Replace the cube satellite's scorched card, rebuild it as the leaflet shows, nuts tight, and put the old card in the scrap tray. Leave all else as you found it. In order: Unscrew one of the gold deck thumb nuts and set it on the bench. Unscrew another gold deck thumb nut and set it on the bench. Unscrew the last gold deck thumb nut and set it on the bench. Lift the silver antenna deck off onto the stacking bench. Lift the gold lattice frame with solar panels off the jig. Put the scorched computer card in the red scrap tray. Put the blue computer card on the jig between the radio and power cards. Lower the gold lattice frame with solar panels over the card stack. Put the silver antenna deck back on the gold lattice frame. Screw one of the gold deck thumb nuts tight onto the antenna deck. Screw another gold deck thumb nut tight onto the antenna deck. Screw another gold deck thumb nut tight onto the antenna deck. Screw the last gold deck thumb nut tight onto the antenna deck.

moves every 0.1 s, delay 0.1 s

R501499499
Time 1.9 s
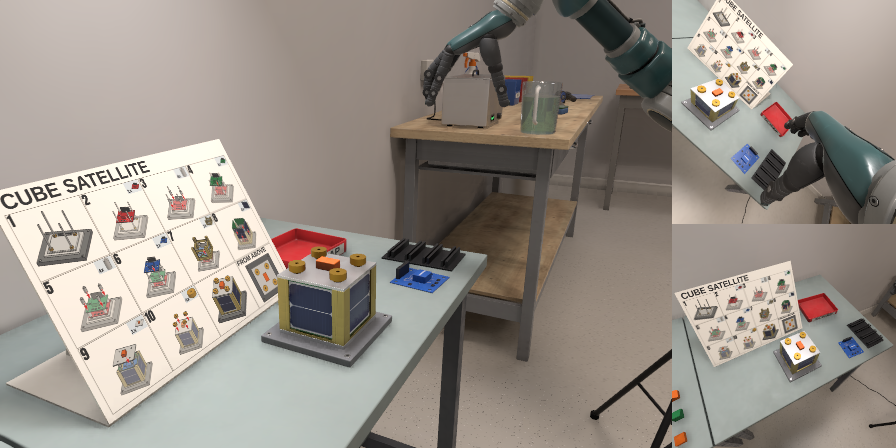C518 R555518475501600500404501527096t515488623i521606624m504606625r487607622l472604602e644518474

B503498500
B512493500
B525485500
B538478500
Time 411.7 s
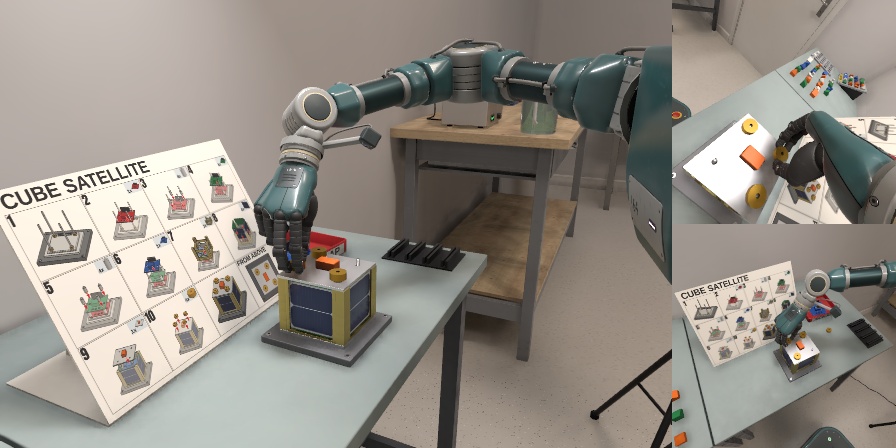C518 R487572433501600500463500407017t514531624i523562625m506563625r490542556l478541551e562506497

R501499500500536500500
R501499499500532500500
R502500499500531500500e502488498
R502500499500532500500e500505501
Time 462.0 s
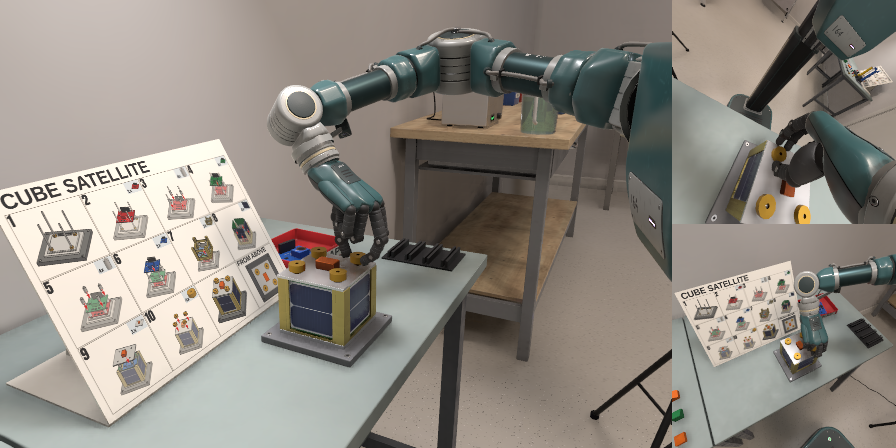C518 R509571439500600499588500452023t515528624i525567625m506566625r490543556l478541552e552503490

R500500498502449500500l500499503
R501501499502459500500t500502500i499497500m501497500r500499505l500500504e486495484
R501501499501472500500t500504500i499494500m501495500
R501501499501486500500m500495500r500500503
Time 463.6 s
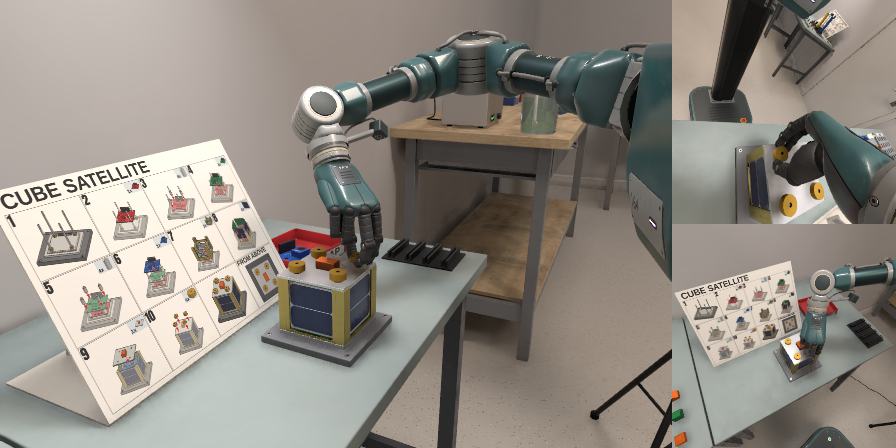C518 R510572439501600500539500408017t515531624i524562625m506563625r490540559l479540553e565504499

R501500500499545500500t501512497r499501499l500501499
R501500499499536500500t501509498i499495499m500494498r500501499e528496510
R500499499500509501500t500503499i500498499m500498499
R500499499501480501500t500499500i500501500m500501500r500499501l500499501
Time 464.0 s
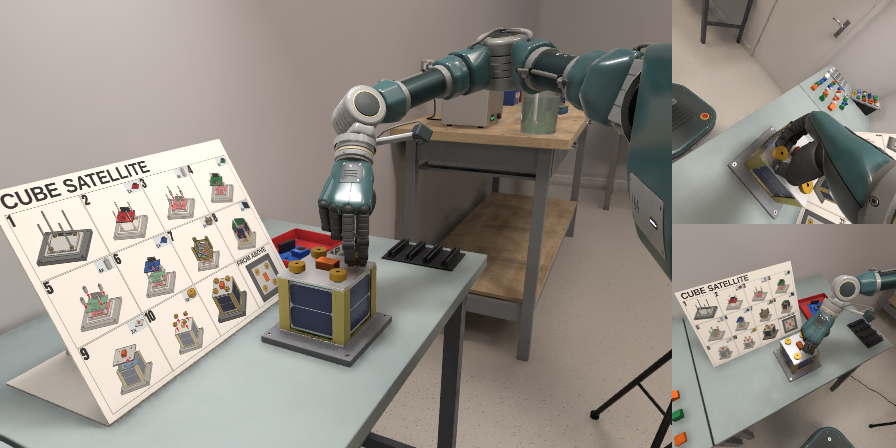C518 R510572439501600499478499402017t515531624i524562625m507563626r490542557l478542551e579503504

R500499499501457500500t500499500i500501500m500501500r500499501e468505488
R500498499501446500500t500498500i500501500m500502500
R501498498501441500500i500501500e453501476
R501498498501441500500t500499500
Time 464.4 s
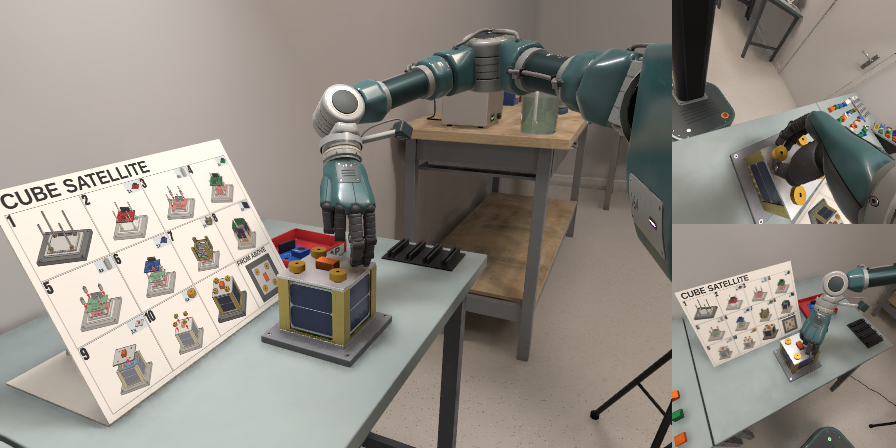C518 R509571439500600500524500403021t515529624i524566626m507566626r490541558l478541552e569504500

R501498498501441500500e456498470
R501499498501441500500i500501500m500501500r500500502l500500502
R501499498501441500500t500499500r500498503l501498503e467495471
R501500498501442500500r500500502l501498503
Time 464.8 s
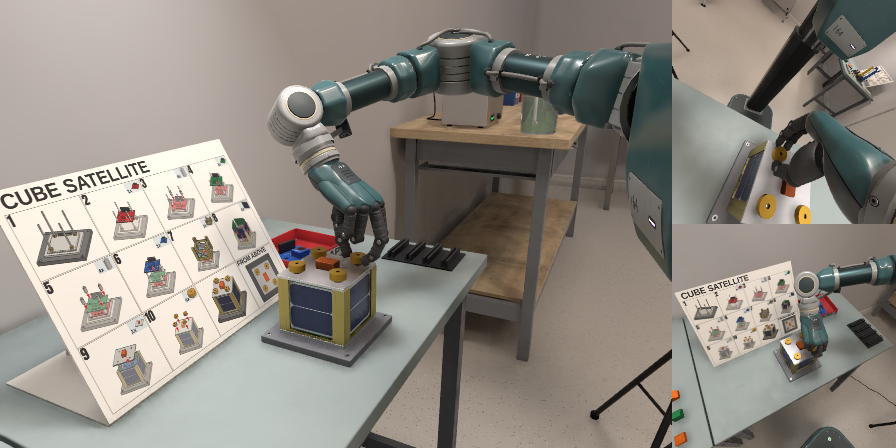C518 R509571439500600499588500452023t515528624i524566626m507567626r490541558l478541553e552503490

R500500499501449500500r500501504l501499503
R501501499501458500500t500502501i499496500m500496500r500501506l500500505e486495484
R501501499502472500500t500504501i499494500m500494500l500500504
R501501499502484500500t500505500m500494500
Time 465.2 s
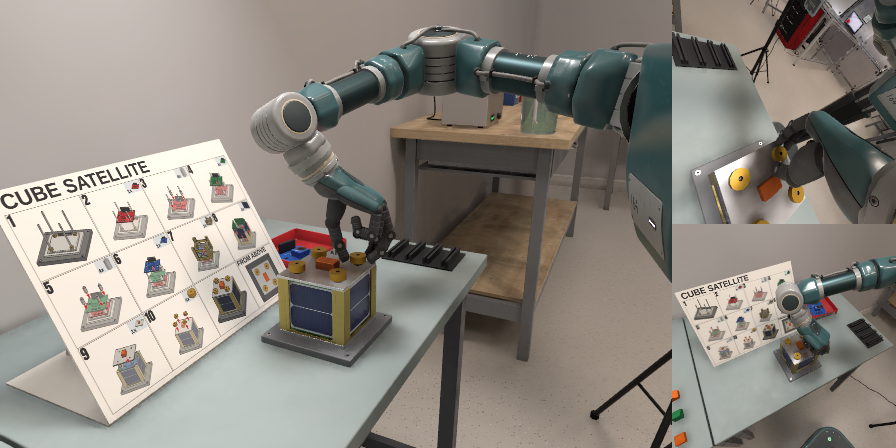C518 R509571439500600499598500521023t515528624i524566626m507566626r491540564l479539557e543502482

R500501499501493500500t500503499i500498499m500498499
Rt500508497i499496498m499497498r500500498l500500498
Rt501514495i499493497m499495497r500500497l501500497
Rt500509497i499494498m500496498
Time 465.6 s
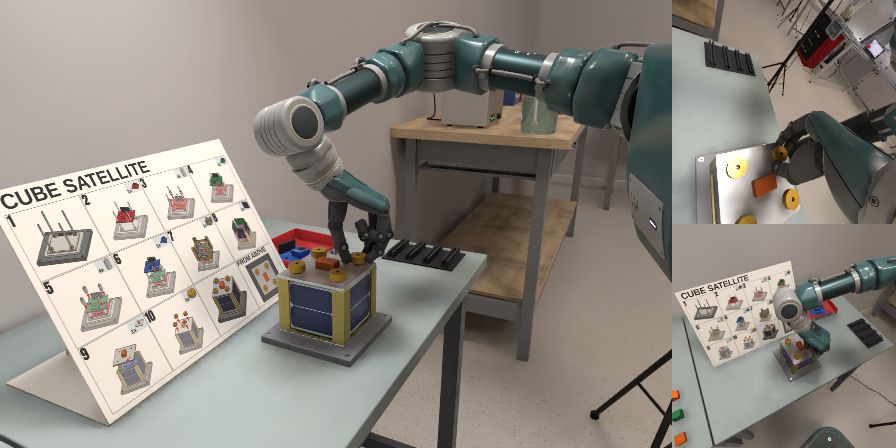C518 R509571439500600500594500535018t516530624i524563626m506563625r490540566l479539559e542501480

Rr500500497l501501497
R501500499500507501500
R501500499500520501500t501509498r499500497l500500498
R501500499500534500500t501510498r499500497l500500498
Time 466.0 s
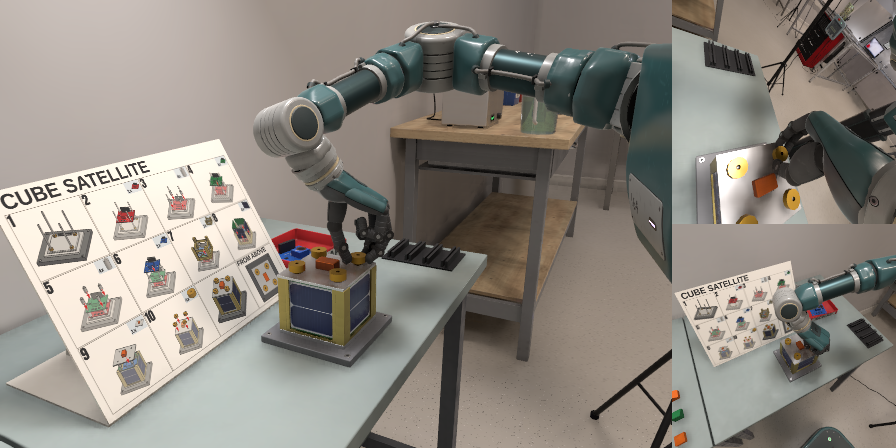C518 R509571439500600500595500532017t515531624i524563625m506563625r491540562l479540555e542501480

R501500499499543500500l500500498e513505515
R500500499499548500500m500495498r500501497l500501498
R501500499500550500500t502512496i499494498l500501498e523503522
R501500499500550500500t502512496i499493498m500494498r500501498
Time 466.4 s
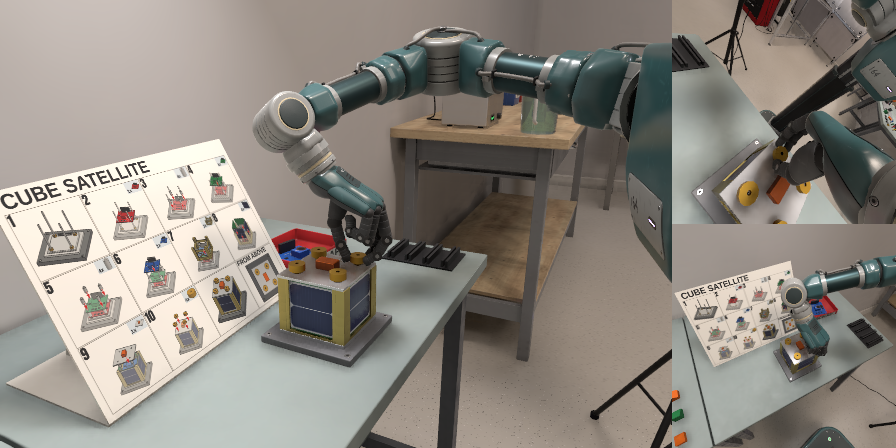C518 R509571439500600500598500478017t515531624i524563625m506563625r490541558l479540553e547503486

R501500500500549500500t502513496r500501499l500501499e530502524
R501500500499549500500
R501500500499549500500r500501499e536500523
R501500500499549501500
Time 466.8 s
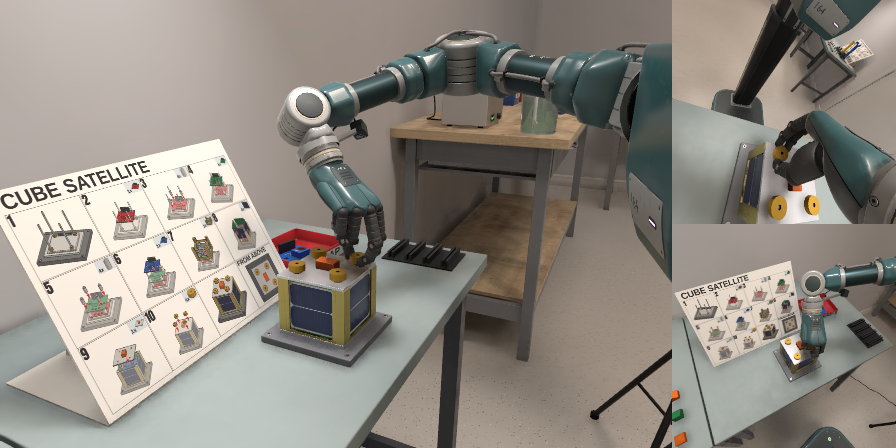C518 R510572439500600500561500421016t515531624i524563625m507563625r490542557l478541551e559504495

R501500500500549501500
R501500500500547500500e537497516
R500500499500542500500
Rt501506499i499496499m500497499
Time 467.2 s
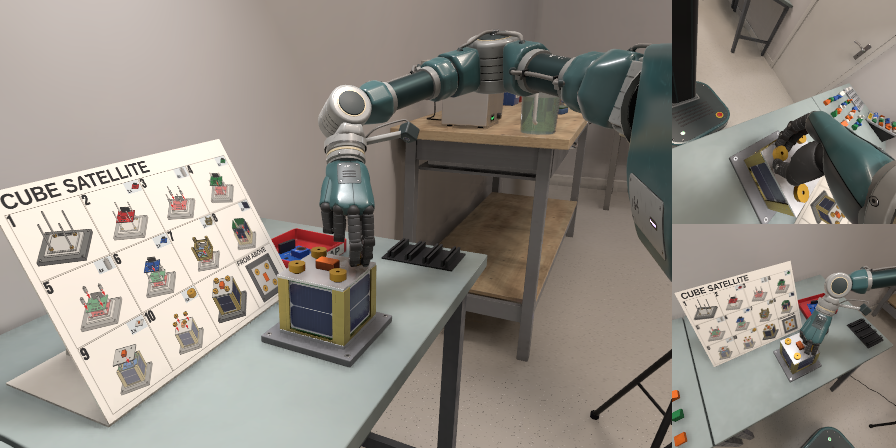C518 R510572439501600500497500400016t515532624i524563625m507563625r490542556l478542551e575504503

R501499499500494501500t499500500i500499500m500500501
R500499499501467501500t500499500i500501500m500501500e477504492
R500499499501451500500t500498500i500501500m500501500
R501498499501444500500i500502499m500502499e454502478
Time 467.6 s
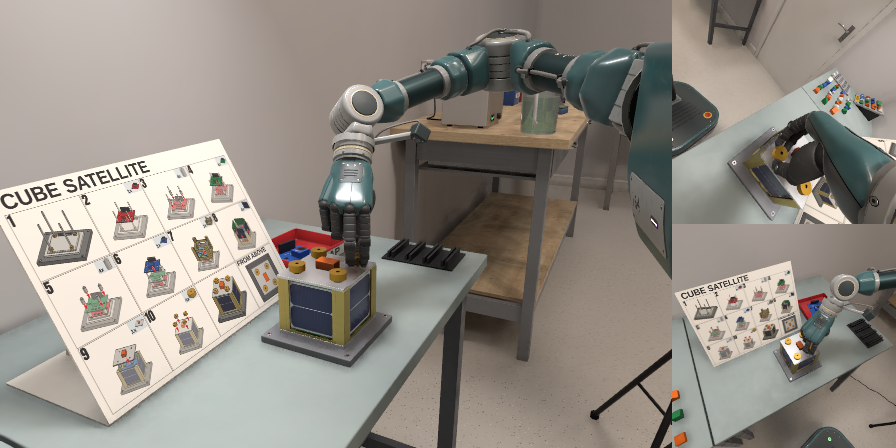C518 R510571439500600500496500400019t515530624i525564626m507564626r490542556l478542551e575503503

R501498498500441500500t500499500
R501497498500441500500e455497471
R501499498501441500500
R501499498502441500500t500499500r500499501l500499501e463497470
